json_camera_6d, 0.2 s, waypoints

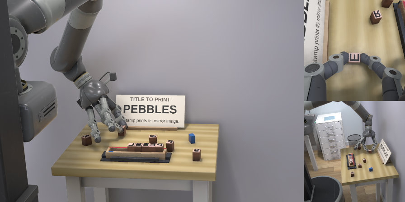R -106 80 1666, 63 77 4, -24 24 -94, 19, tips 0 -23 176, 30 126 155, 0 20 178, -30 126 155. Camera 587, -3 -96 -29
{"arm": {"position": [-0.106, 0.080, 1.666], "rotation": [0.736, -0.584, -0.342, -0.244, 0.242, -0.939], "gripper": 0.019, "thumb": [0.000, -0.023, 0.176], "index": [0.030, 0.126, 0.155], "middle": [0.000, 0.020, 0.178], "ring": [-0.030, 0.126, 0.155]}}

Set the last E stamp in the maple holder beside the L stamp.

{"arm": {"position": [-0.106, 0.065, 1.655], "rotation": [0.748, -0.605, -0.273, -0.153, 0.244, -0.958], "gripper": 0.004, "thumb": [0.000, -0.016, 0.174], "index": [0.030, 0.126, 0.155], "middle": [0.000, 0.009, 0.174], "ring": [-0.030, 0.126, 0.155]}}
